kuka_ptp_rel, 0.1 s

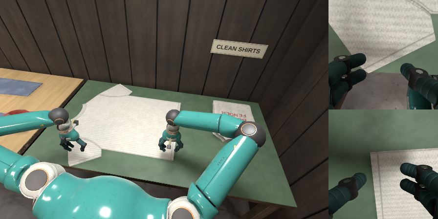R joints 142 66 -108 119 110 -69 -20, 435 -134 892, -1 0 -100, -5 100 0, 43, tips 0 -31 145, 12 29 146, -12 29 146. L joints 139 116 -106 143 -78 84 -34, 317 331 892, 0 0 -100, 6 -100 0, 44, tips 0 31 146, 12 -30 146, -12 -30 146. Torso joints 373. Base. Camera -69 -177 1652, 71 12 -69, 22 -97 5

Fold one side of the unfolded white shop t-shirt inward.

R: PTP_REL {A1 -0.15, A2 -0.58, A3 -0.23, A4 0.06, A5 -0.14, A6 0.78, A7 0.25}
R: GRIP(43.4)
L: PTP_REL {A1 4.96, A2 0.49, A3 -5.23, A4 0.07, A5 -0.93, A6 0.61, A7 0.20}
